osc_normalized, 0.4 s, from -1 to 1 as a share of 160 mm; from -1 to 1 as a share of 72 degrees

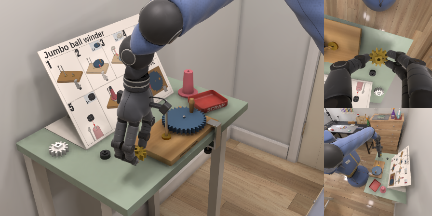R 555 196 74, 4 4 -100, -32 95 2, 43, tips 0 -33 177, 15 33 178, -15 32 178. Base. Camera -44 681 651, 62 -60 -51, -70 -71 -1

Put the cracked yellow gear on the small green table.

[0.005, 0.025, -0.278, -0.011, 0.026, -0.033, 0.64, 0.000, 0.000, 0.000, 0.000, 0.000, 0.000, 0.000, 0.000, 0.000, 0.000, 0.000, 0.000]
